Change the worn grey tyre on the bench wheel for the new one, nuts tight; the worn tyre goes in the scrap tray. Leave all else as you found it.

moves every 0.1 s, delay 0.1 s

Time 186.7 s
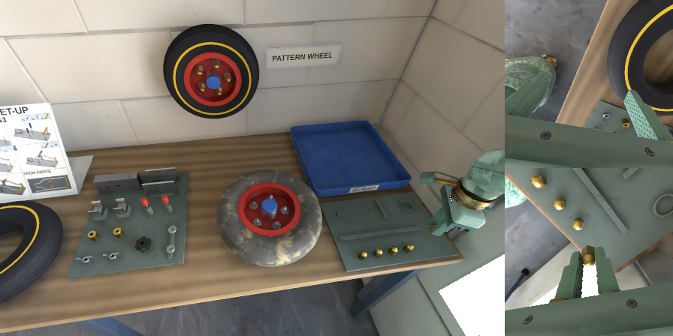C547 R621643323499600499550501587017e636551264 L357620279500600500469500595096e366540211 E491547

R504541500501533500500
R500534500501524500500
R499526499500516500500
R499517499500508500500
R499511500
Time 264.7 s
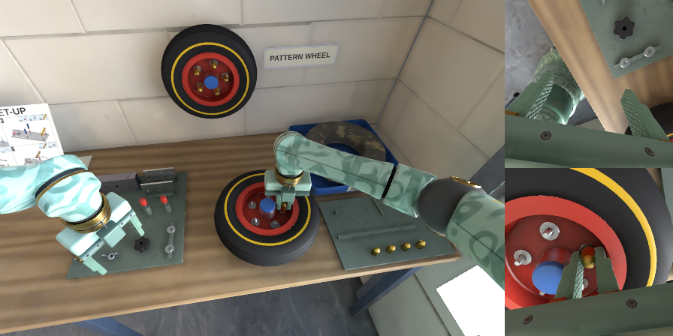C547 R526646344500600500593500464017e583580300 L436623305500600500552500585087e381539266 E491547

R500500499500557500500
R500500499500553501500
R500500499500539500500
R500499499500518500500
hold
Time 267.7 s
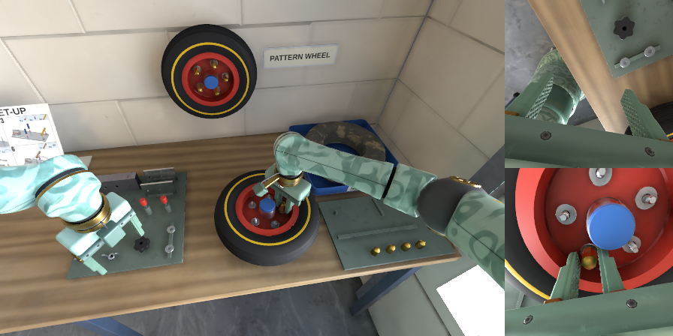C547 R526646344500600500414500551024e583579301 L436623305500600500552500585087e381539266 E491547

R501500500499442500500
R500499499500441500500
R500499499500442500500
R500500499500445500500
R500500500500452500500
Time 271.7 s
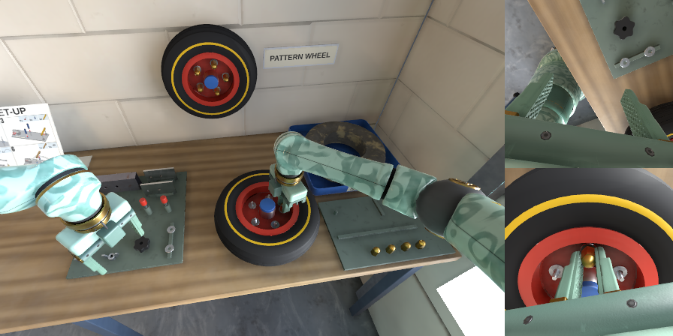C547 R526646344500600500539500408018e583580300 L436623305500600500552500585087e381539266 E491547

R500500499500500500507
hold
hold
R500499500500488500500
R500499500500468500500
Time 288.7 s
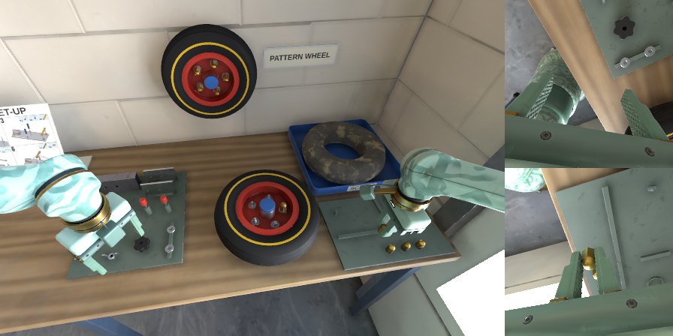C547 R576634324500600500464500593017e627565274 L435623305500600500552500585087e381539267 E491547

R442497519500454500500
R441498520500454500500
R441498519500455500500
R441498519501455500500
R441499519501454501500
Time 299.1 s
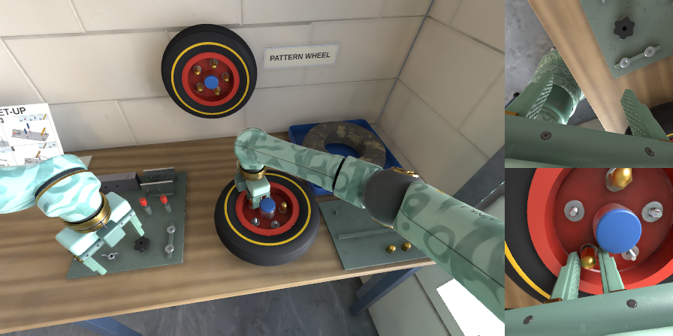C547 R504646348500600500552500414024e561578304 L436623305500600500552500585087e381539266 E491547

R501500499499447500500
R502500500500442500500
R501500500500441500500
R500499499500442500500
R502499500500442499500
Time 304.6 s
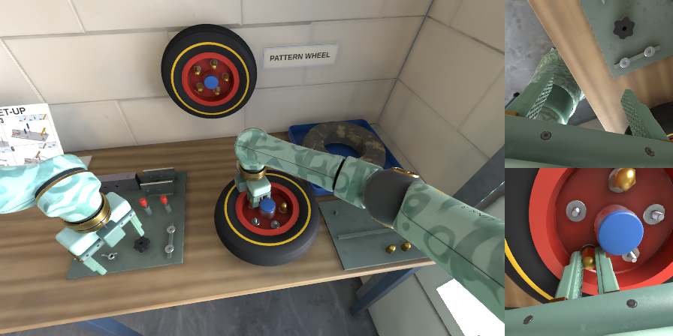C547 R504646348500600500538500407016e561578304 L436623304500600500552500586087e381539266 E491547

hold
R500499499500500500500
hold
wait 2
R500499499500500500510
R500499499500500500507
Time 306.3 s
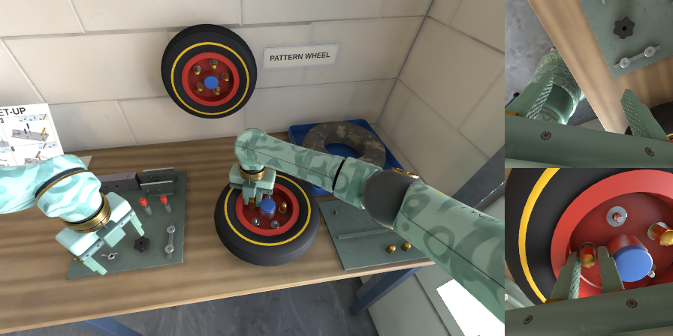C547 R504646348499600500600501500023e561578304 L436623305500600500552500585087e381539266 E491547

R502500501500442499500
R501500500500442500500
R500500499500441500500
R500499499500441500500
R500499499500441500500
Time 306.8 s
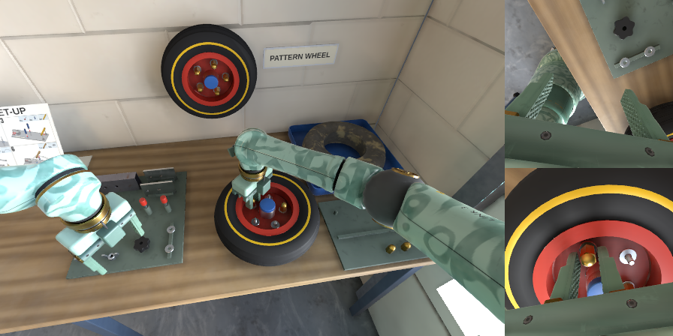C547 R505646348500600500534500594023e561578304 L436623305500600500552500585087e381539266 E491547

R500500500500442499500
R500500500500442499500e499496502
R500499500500441500500
R500499500500441500500
R500500500500442500500
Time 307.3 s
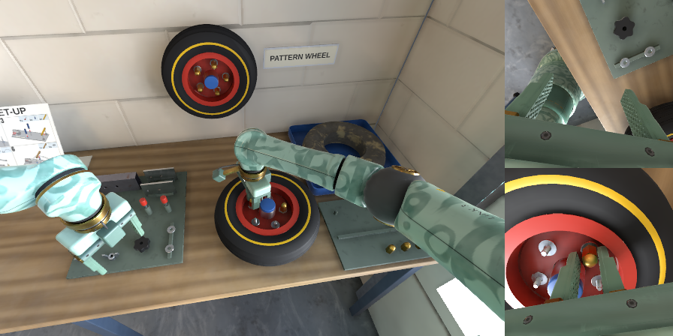C547 R504646348500600500430500572023e561578305 L436623305500600500552500586087e381539267 E491547

R502500501500442500500
R501499500500441500500
R500499499500441500500
R501499500500441499500
R502500500500442499500
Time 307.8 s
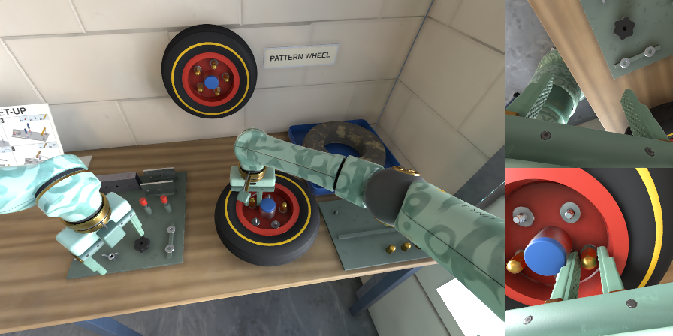C547 R504646348500600500405500468023e561578305 L436623305500600500552500585087e381539267 E491547

R501500500500445500500
R500500500500450500500
R499499500500469500500
R499499499500489500489
hold
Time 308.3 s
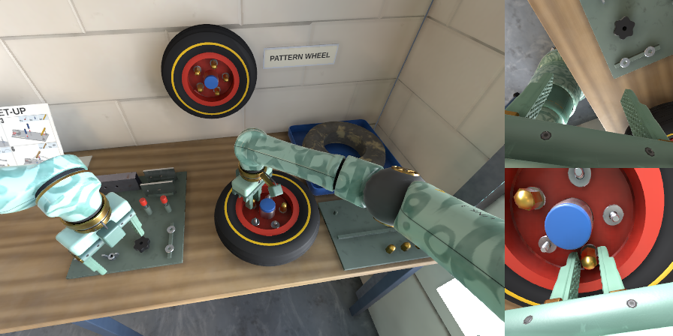C547 R504646348500600500439500420016e561578305 L436623305500600500552500585087e381539266 E491547

hold
hold
R500500499500503500495
R500500499500519500500
R500500499500538500500
R500500499500551500500e501498501
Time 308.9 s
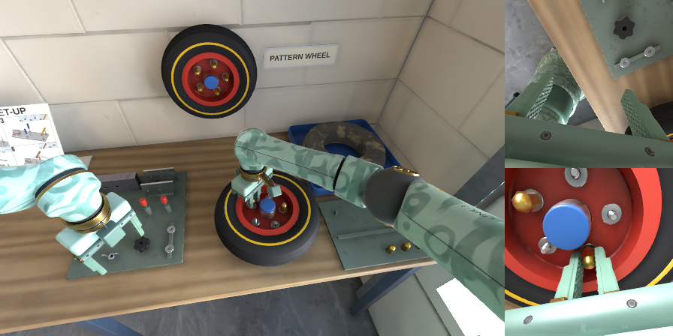C547 R504646348500600500419500442017e561578304 L436623305500600500552500585087e381539266 E491547

R501500500500557500500
R501500500501558500500
R501500500501558500500
R501500500500559500500
R502500500500559500500
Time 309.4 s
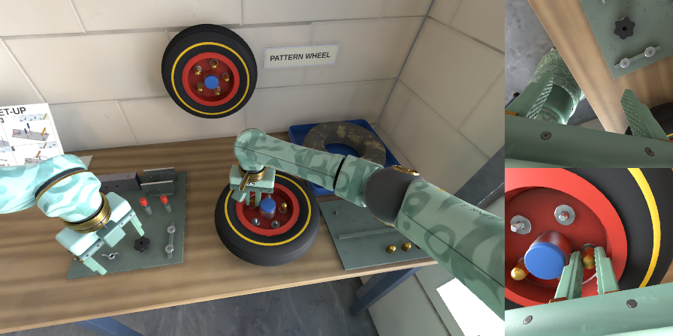C547 R504646348500600500411500546017e561577305 L436623305500600500552500585087e381539266 E491547

R502500500501559500500
R502500499500559500500
R502500499500559500500
R503500499500559500500e501498501
R503500499500558500500
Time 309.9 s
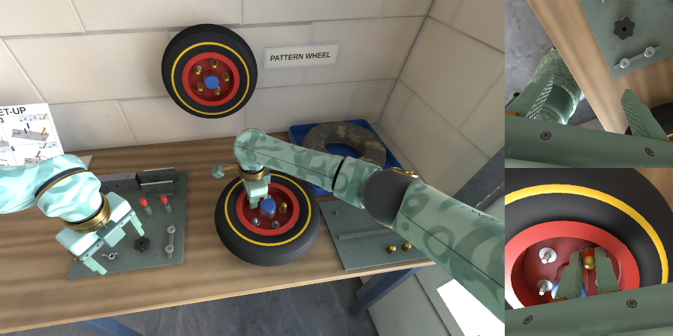C547 R504646348500600500492500600017e561578304 L436623304500600500552500586087e381539266 E491547

R503500498500558500500
R503500498500559500500
R503500498500559500500
R502500497500559500500
R502500497500559500500
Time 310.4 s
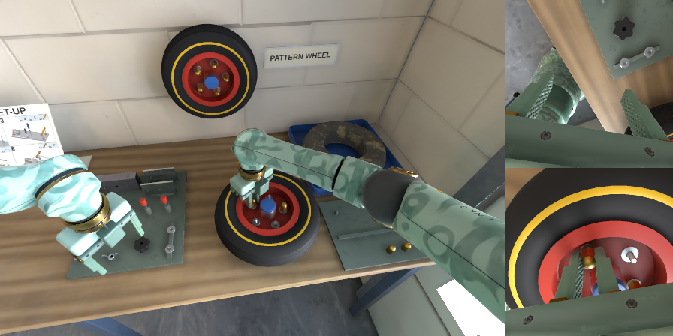C547 R504646348500600500591500541017e561578304 L436624304500600500552500585087e381539266 E491547

R502500497499559500500
R502500497499558500500e501499501
R502500497500558500500
R501500497500558500500
R501500497500555500500
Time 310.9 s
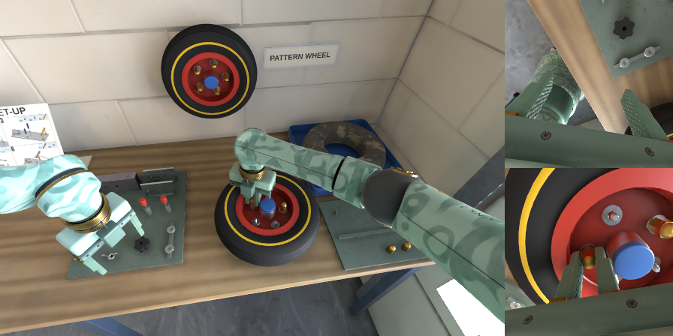C547 R504646348500600500577500436017e561578304 L436623304500600500552500585087e381539266 E491547

R501500497500549501500
R500500497500531501500
R500500498500512500500
hold
hold
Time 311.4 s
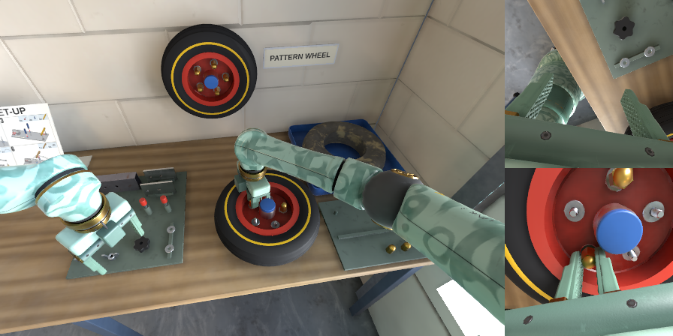C547 R504646348500600500537500407017e561579304 L436623305500600500552500585087e381539266 E491547

R500499499500500500500
hold
hold
hold
R500499499500500500500
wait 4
R500499499500500500510
R500499499500500500507
hold
hold
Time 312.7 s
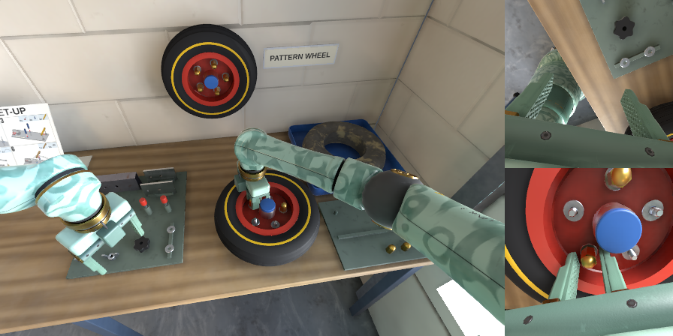C547 R504646348500600500537500407024e561579304 L436623305500600500552500585087e381539266 E491547

R501500500500488500500
R501500499500467500500
R500500498499452500500
R501500499500445499500
R502500501500442500500
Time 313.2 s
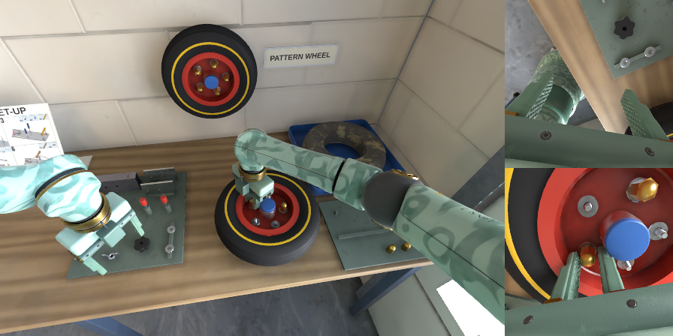C547 R504646348500600500579500439024e561579304 L436623305500600500552500585087e381539267 E491547

R501500500500442500500
R501499500500442500500
R502500500500441499500
R502500500500441499500
R500499500500441500500
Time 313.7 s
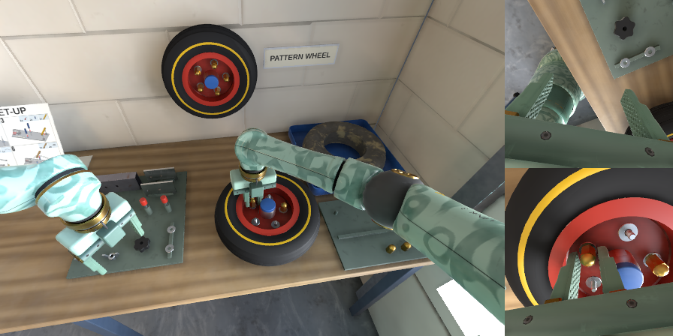C547 R505646348500600500590500544024e561579304 L436623305500600500552500585087e381539266 E491547

R499499500500441500500
R499500499500441500500
R500500499500441499500
R501500500500441499500
R500499500500442500500e501496502
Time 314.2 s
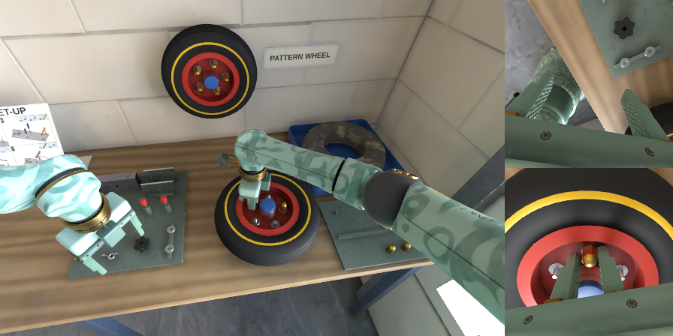C547 R504646348501600500487500599024e561579304 L436623305500600500552500585087e381539266 E491547

R500499500500442500500
R500499500500441500500
R502500500500441500500
R502500500500441500500
R500499500500441500500
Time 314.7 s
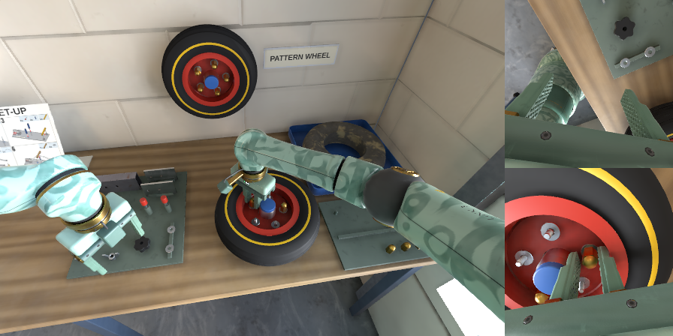C547 R505646348500600500409500542023e561578304 L436624305500600500552500585087e381539266 E491547

R500499500500441499500
R502500501500442499500
R501500500500444500500
R500499499500447500500
R500499499500461500500
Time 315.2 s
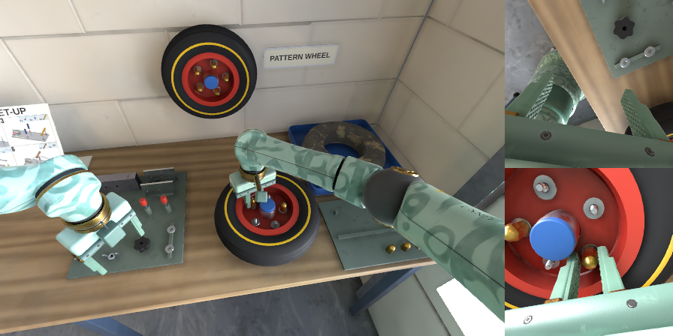C547 R504646348500600500427500432024e561578304 L435624305500600500552500585087e381539266 E491547

R500499500500482500500
R500500500500495500489
hold
hold
hold
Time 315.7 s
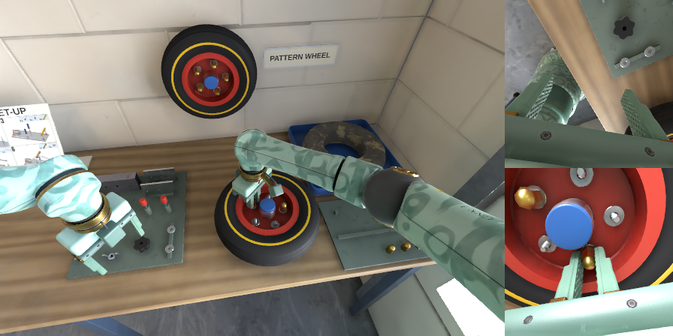C547 R504646348500600500440500420017e561578304 L436624305500600500552500586087e381539266 E491547

R500499499500512500500
R500500499500532500495
R500500500500547500500
R500500500501555500500e501498502
R501500500501558500500
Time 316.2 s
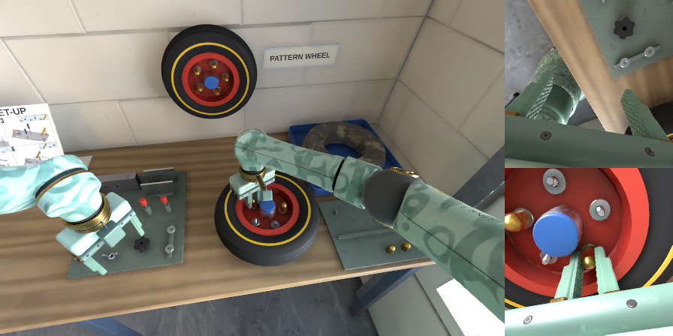C547 R504646348500600500407500462017e561578305 L436623305500600500552500585087e381539267 E491547

R501500500500558500500
R501500500500558500500
R502500500501559500500
R502500500501559500500
R502500500500559500500
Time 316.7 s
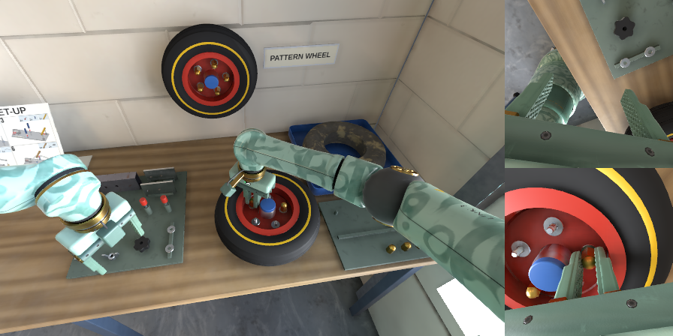C547 R504646348500600500425500567017e561578304 L436623304500600500552500585087e381539266 E491547

R503500500500559500500
R503500499500559500500
R503500499500558500500
R503500498500558500500
R503500498500559500500e501498501
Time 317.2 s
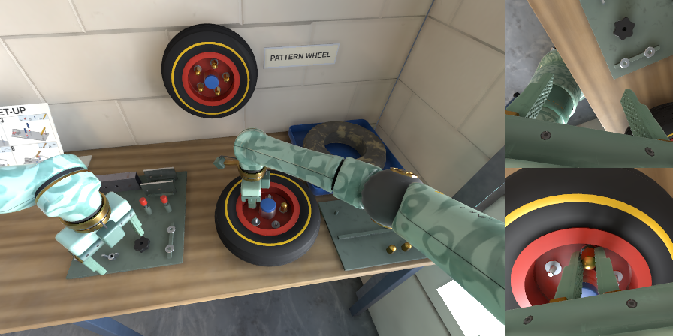C547 R504646348500600500538500593017e561578304 L436623304500600500552500585087e381539266 E491547

R503500498500559500500
R503500497500559500500
R503500497499559500500
R502500497499558500500
R502500497499559500500
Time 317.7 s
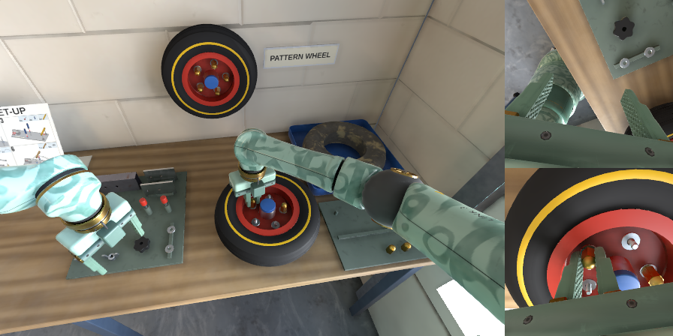C547 R504646348500600500600500506017e561578304 L436624304500600500552500585087e381539266 E491547

R502500497499559500500
R501500497500558500500
R501500497500556500500
R501500497500553500500e502500501
R500500497500539500500
